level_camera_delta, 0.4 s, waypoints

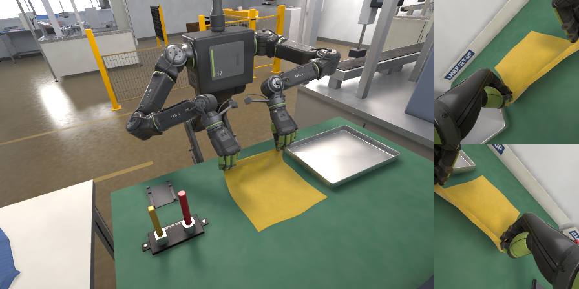R 11 497 588, -1 100 0, 57 0 -82, 0, tips 16 35 123, 22 47 125, 4 45 125, -12 47 121, -28 49 109. L 194 497 675, 1 100 -1, -28 1 96, 0, tips 15 -41 125, 19 -52 126, 4 -48 125, -12 -47 122, -28 -49 109. Base. Camera 571, -4 57 82, 100 7 0

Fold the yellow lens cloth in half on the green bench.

R526471446494500495500t501516494i498490496m500496498r500500500l500500500 L526471446492500498500t503477490i501515494m501504498r500499500l500499500 B500500500
